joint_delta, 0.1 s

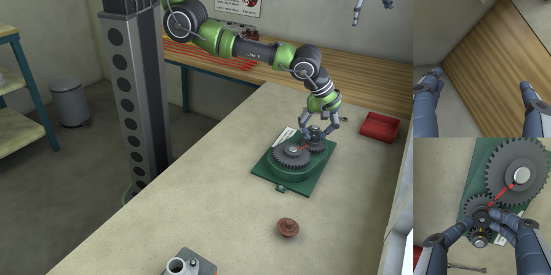R joints 0 12 72 10 -45 165, 603 -210 99, 0 1 -100, -99 -17 0, 23, tips 0 -22 145, 12 19 146, -12 18 146. L joints 18 51 45 10 -110 15, 747 412 313, 39 12 -91, -76 -52 -39, 126, tips 0 75 145, 12 -74 147, -12 -74 147. Torso joints 816. Base. Camera 534 -1003 629, -26 76 -60, 94 33 0

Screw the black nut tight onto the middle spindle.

R520509489623459289504t500498500i500503500m500503500 L500501496500502500500 B500500500
